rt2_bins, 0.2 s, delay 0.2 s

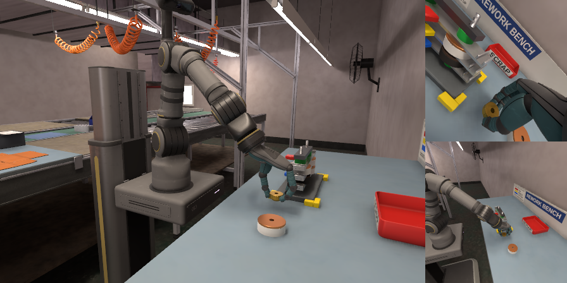R 454 -146 35, 2 4 -100, 100 1 2, 21, tips 12 21 104, 17 56 106, 3 54 105. Base. Camera 582 -698 258, -45 87 -19, 89 46 0

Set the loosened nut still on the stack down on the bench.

0 128 128 127 128 128 128 235 128 128 128 128 128 128 128 128 128 128 128 128
